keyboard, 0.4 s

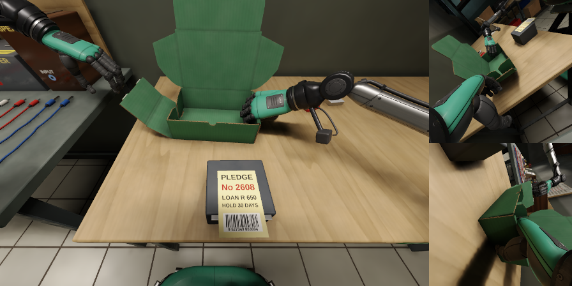R 127 308 360, -8 84 53, -100 -5 -6, 5, tips 14 41 123, 21 63 124, 4 61 124, -13 60 121, -27 63 109. L -318 210 386, 8 100 -1, -99 8 6, 62, tips 15 -8 124, 21 -86 125, 4 -86 125, -12 -86 122, -28 -88 109. Base. Head 0 30. Camera 333, 0 76 65, 100 0 0

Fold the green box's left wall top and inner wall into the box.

R> x5 L> d25 f41 s1 l4
